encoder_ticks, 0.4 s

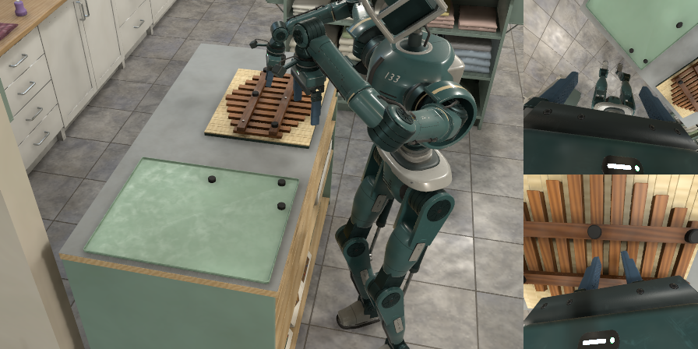R joints 91 114 -109 102 84 -61 6, 258 -607 97, 19 -6 -98, -28 -96 1, 37. L joints 115 31 -76 95 -64 114 -108, 398 123 446, 0 0 -100, 0 -100 0, 110. Torso joints 486. Base. Camera 902 1343 1297, -23 -74 -63, -95 31 -1
3085,3343,806,3210,3003,1353,2114,37,3360,2404,1188,3124,1319,3347,816,110,486,0,0,2048

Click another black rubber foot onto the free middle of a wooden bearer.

3078,3310,797,3385,2932,1344,2204,37,3363,2403,1189,3120,1321,3349,815,110,484,0,0,2048
